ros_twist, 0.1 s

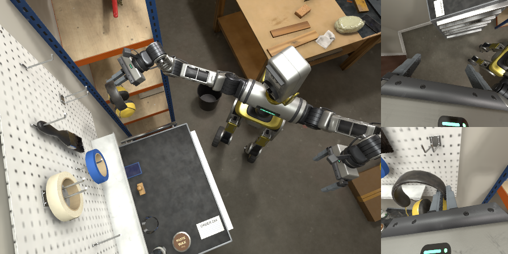R 391 -615 535, 75 -58 -32, -57 -81 13, 10. L 365 227 468, 35 -17 -92, -89 -37 -27, 110. Camera 672 -156 1355, -29 -13 -95, -42 91 0

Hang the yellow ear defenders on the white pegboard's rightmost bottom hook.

right_twist: {linear: {x: 0.020, y: -0.079, z: 0.099}, angular: {x: 0.24, y: -0.40, z: -0.18}}
right_gripper: {position: 0.000}
left_twist: {linear: {x: 0.000, y: 0.000, z: 0.000}, angular: {x: 0.00, y: 0.00, z: 0.00}}
left_gripper: {position: 0.110}
